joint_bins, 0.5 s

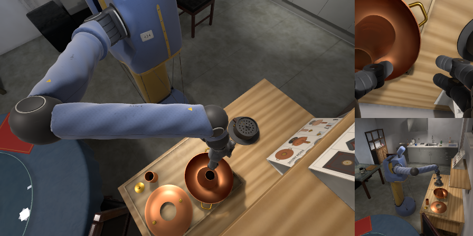R joints 112 35 -113 100 -65 10 54, 844 -144 217, 17 15 -97, -21 97 11, 63, tips 0 -43 177, 15 42 178, -15 42 178. Torso joints 699. Base. Camera 869 -349 978, -37 20 -91, 61 79 -8

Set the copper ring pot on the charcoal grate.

128 151 120 124 135 126 93 106 128 128 128 128 128 128 128 128 128 128 128 128 128
